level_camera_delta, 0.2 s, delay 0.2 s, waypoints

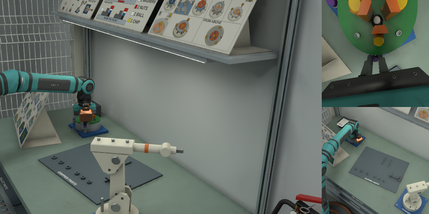R -363 744 1781, 0 100 0, 96 0 27, 17. Base. Camera 797, 1 33 94, 100 -4 0

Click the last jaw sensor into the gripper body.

R500510500500500500483 B500500500
